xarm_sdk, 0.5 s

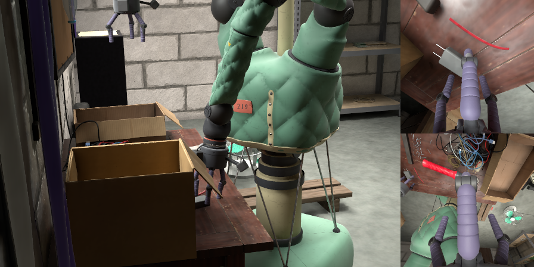R 289 -402 417, 0 0 -100, 0 -100 0, 102. L 446 -10 22, 15 -8 -99, -83 -55 -9, 64. Camera 1621 764 639, -79 -54 -29, -55 83 -2
right.set_servo_cartesian([289.0, -402.4, 417.1, -179.9, 0.1, 0.0])
right.set_gripper_position(849)
left.set_servo_cartesian([445.7, -10.4, 22.3, -175.1, -8.5, -57.4])
left.set_gripper_position(534)

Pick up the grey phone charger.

right.set_servo_cartesian([288.8, -402.4, 417.1, -179.9, 0.1, 0.0])
left.set_servo_cartesian([446.7, -10.8, 18.5, -175.0, -8.5, -57.4])
left.set_gripper_position(251)
